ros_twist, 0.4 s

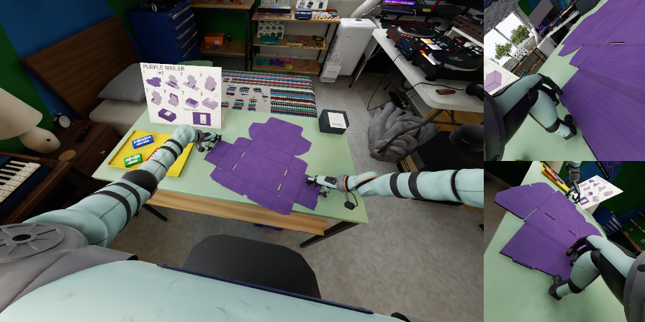R 436 -232 2, -3 17 -99, 54 83 13, 29, tips 13 10 91, 13 68 91, 5 37 62. L 605 248 1, 7 -16 -98, -87 47 -13, 27, tips 8 -12 90, 13 -68 91, 5 -36 63. Base. Head 10 52. Camera 91 12 641, 57 11 -82, 17 -98 -1

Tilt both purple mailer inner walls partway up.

right_twist: {linear: {x: 0.020, y: -0.011, z: -0.001}, angular: {x: 0.00, y: 0.01, z: -0.05}}
right_gripper: {position: 0.029}
right_thumb: {thumb_x: -0.003, thumb_y: -0.001, thumb_z: 0.000}
right_index: {index_x: 0.000, index_y: 0.000, index_z: 0.000}
right_middle: {middle_x: 0.000, middle_y: 0.000, middle_z: 0.000}
left_twist: {linear: {x: -0.072, y: 0.005, z: 0.000}, angular: {x: 0.00, y: 0.00, z: -0.22}}
left_gripper: {position: 0.030}
left_thumb: {thumb_x: 0.010, thumb_y: 0.003, thumb_z: -0.001}
left_index: {index_x: 0.000, index_y: 0.000, index_z: 0.000}
left_middle: {middle_x: 0.000, middle_y: 0.000, middle_z: 0.000}
cmd_vel: {linear: {x: 0.000, y: 0.000}, angular: {z: 0.000}}
head: {pan: 0.00, tilt: 0.00}
